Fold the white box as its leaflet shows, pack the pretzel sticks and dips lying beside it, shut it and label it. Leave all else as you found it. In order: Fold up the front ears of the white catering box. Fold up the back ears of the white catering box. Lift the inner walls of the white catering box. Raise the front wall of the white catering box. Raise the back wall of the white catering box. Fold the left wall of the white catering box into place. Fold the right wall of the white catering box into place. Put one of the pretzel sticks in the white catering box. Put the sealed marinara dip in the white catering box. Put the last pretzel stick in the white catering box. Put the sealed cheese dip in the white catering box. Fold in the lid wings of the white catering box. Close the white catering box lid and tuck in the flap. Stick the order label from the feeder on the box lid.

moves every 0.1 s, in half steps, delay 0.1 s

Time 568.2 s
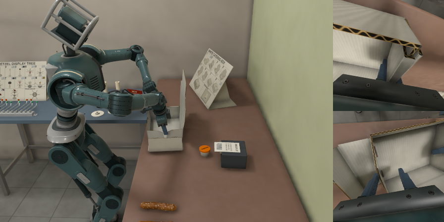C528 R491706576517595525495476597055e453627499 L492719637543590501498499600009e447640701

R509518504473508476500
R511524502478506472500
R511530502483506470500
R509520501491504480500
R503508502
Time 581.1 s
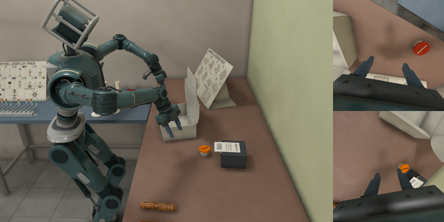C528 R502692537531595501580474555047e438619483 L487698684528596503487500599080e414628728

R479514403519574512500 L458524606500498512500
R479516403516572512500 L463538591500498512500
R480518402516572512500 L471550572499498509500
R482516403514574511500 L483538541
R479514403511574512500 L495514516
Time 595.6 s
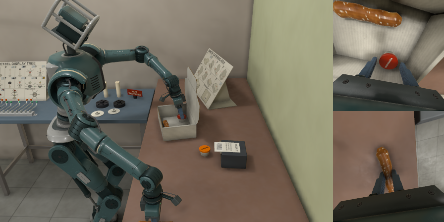C528 R480722436500600500492500400020e422636472 L512710627520598503485500599063e457634682

R503458528500492500500 L491398521500506496500
R505430558500482500500 L483410541500510493500
R509438596500472500500 L473434568499516487500
R511464624500464500500 L467460588499522483500
R511480635502460501500 L467476600497524482500
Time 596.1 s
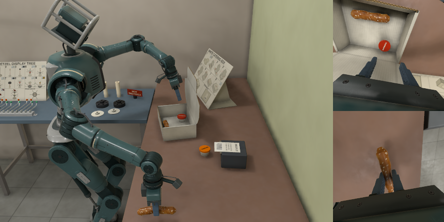C528 R481711447501600500504500400020e414631469 L509686635526596501492501600063e450621694

R510482637502460501500 L470476602499524483500
R511482638500460500500 L470474602500522481500
R512482636500458500500e528486511 L472478599502522482500
R513480635502458501500e540482516 L475496586503518485500
R511480635502460501500e551484521 L483516567503514488500
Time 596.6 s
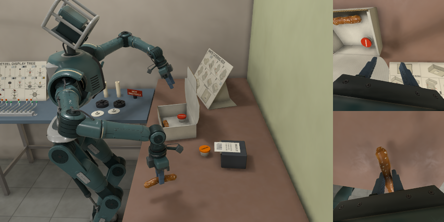C528 R485706482501600499539499408020e415630469 L501679661541591492514502599063e427622720

R511482635502460501500e557486527 L490520538
R511482635500460500500e564482534
R512482633500460500500e572480544 L500500500500500500500
R513478635502460501500
R513478635502460501500
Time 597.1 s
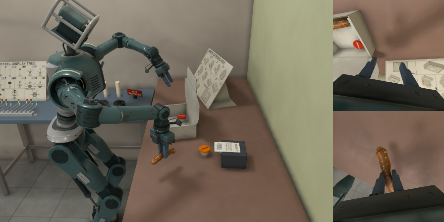C528 R489701517501600499570499428020e430625476 L498682670546588491521500598063e418625725

R512480633500460500500
R512482633500460500500
R512480633500460500500e573484587
R513480635500460500500e567484593
R517478637501460498500e559486597
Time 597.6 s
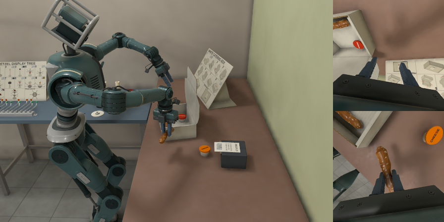C528 R493695555500600499592500461020e453620500 L498682670546588491520500598063e418625725

R516482634501460498500
R518482635500458500500 L500500500
R522484633500460500500
R523492631502460501500
R524528615502466501500
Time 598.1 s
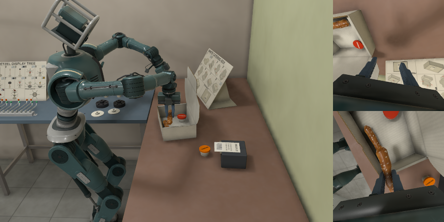C528 R498691590500600500600500496020e465621529 L498682670546588491520500598063e418625725

R519568596501472498500
R512604555501482498500
R507620523
R503612502
R501586498
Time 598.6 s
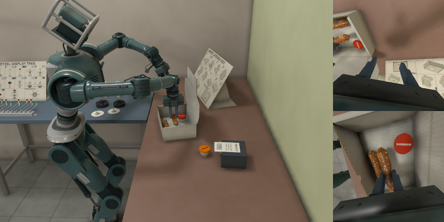C528 R502709607499600500599501515020e467633545 L498682670546588491520500598063e418625725

R501546498
R501516498
hold
hold
R500500500500500500514
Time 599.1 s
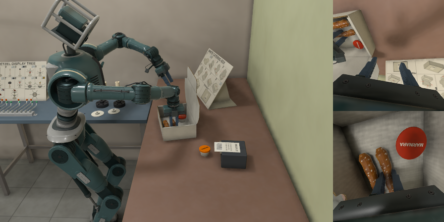C528 R502721607500600500599500514020e466640547 L498682670546588491520500598063e418625726

hold
hold
hold
R500492500
R501452498e502462489
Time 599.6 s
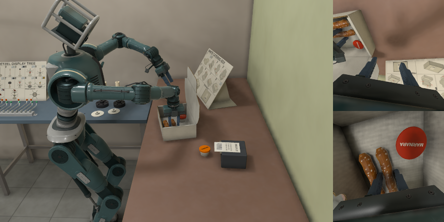C528 R502721607500600500599500514034e466640547 L498682670546588491520500598063e418625726

R499408497
R499386497500498500500
R498390492501494498500
R502416463500476493500
R504446434501454487500
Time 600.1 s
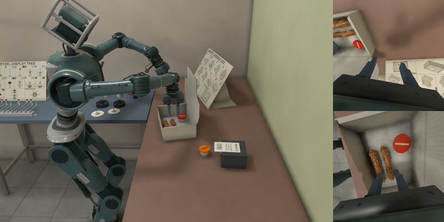C528 R502697606502600501598498518034e466624539 L498682670546588490520500598063e418625726

R516484408501440487500
R529506395500434486500
R539518392496434488500
R543518392496436488500
R546516394495436490500
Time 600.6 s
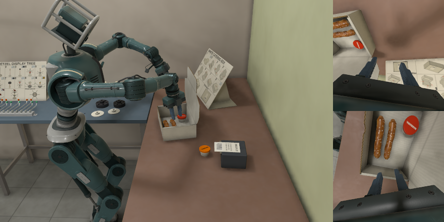C528 R507695584512599504578488562034e463623519 L498682670546588490521500598063e418625726

R546516394493436488500
R554514397491436487500
R560514399489436488500e480510461
R570514409488436490500e490512482
R577518421487436491500e504516505
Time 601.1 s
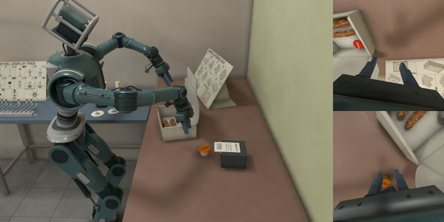C528 R520699556519598507531487594034e456627503 L498682670546588491520500598063e418625726

R575534450483444494500e519526534
R566548478482452495500
R539536499487472499500
R515516503494488498500
hold
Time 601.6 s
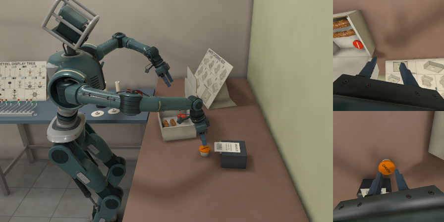C528 R536707544520598504487499599034e460634511 L498682670546588491520500598063e418625726

hold
R499504497500502500540
R500510496500502500540
R499514494500500500540
R500516496500500500536
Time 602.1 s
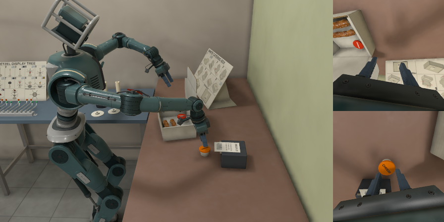C528 R536708544521598503486500599044e460634511 L498682670546588491520500598063e418625725

R500516496
R500516496
R499522497
R500532500
R500536500
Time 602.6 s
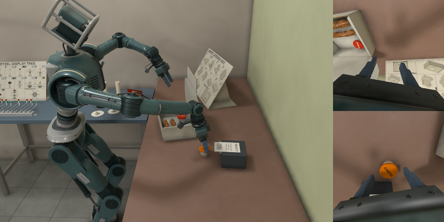C528 R536713543521598503486500599080e460637511 L498682670546588491520500598063e418625725

R500536500
R500522500
hold
hold
hold
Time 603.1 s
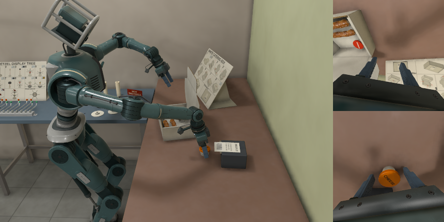C528 R536720543520598503486500599080e461640513 L498682670546588491520500598063e418625725

R502500501500500500468
hold
R500500500
hold
hold
hold
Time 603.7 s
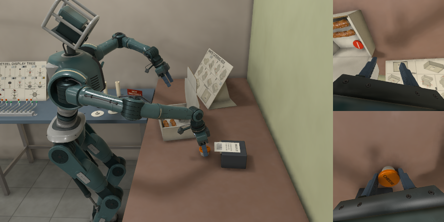C528 R536720543520598503486500599053e461640513 L498682670546588491520500598063e418625726

hold
R500500500500500500494
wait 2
R499498502
R499496502
R493474503
R482440510
R462422526503498499500
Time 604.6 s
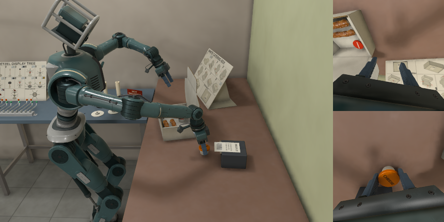C528 R535716543521598503486500599053e460639512 L498682670546588491520500598063e418625726

R440434549
R432454568
R440458583
R450458594
R458458599
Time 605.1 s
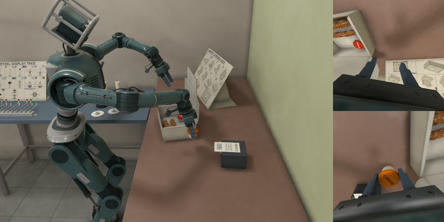C528 R520700562521598504485499599053e459627508 L498682670546588491520500598063e418625726

R465460599499500502500e520472553
R469464604e523474567
R481468604e522478576
R496468602
R508496588500500500500
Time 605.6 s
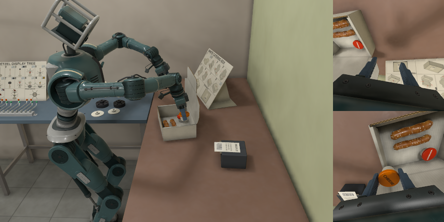C528 R515690588520598504485499599053e464621525 L498682670546588491520500598063e418625725

R509550556
R507598526
R505612508
R503602502
R500588500
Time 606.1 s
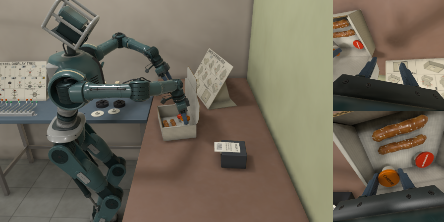C528 R516709596520598503485500599053e466630535 L498682670546588491520500598063e418625725

R500558500
R500526500
hold
hold
R498500499500500500511 L500500500500500500507
hold
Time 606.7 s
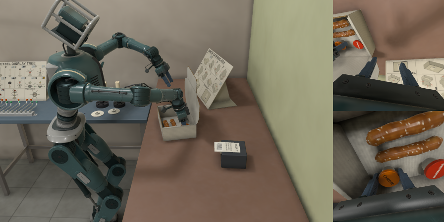C528 R516719596520598503485500599053e466638537 L498682670546588491520500598063e418625726

hold
hold
R502476501
R500434500
R501400498
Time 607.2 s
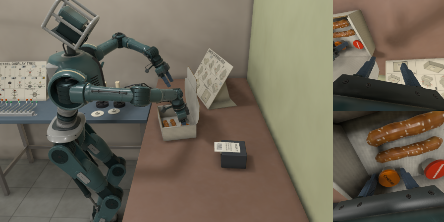C528 R516718596520598503485500599064e466637537 L498682670546588491520500598070e418625726

R499392497
R500396488499496497500
R499406471503488492500
R505424444507478485500 L514498490500502500500
R515452417511468479500 L536492471499508497500e534488481
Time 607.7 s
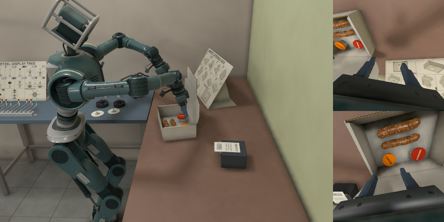C528 R516691594523597505482499598064e465623529 L498682670546588490520500598070e418625726

R527470403512460477500 L558492454498512496500
R533476400512458474500 L566494449498512496500
R545472427509462475500e461506423 L567494448499510497500
R557470470506472480500 L566486445499508497500
R553474503501482487500 L551486457
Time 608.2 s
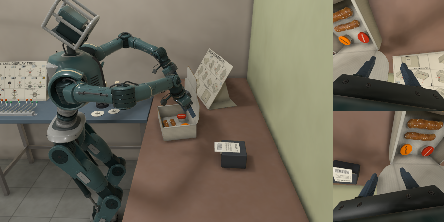C528 R523681571539589524451498587064e455622502 L512680660547587486529500596070e431623717

R527488510 L525494480
hold
hold
hold
R499502516500500500507 L503500488
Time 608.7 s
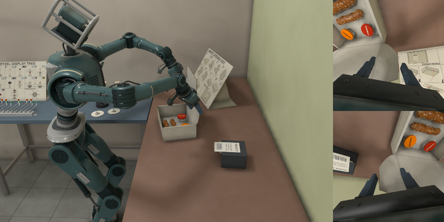C528 R530678572542587528444500583064e456622503 L518678654547587485530500595070e437622712

R492502531 L502500475
R473502528500504500500 L483500470500496500500
R454502516502510501500 L461500472500492500500
R444500524502516501500 L455500462498484499500
R452500534502524501500 L464500453498476499500
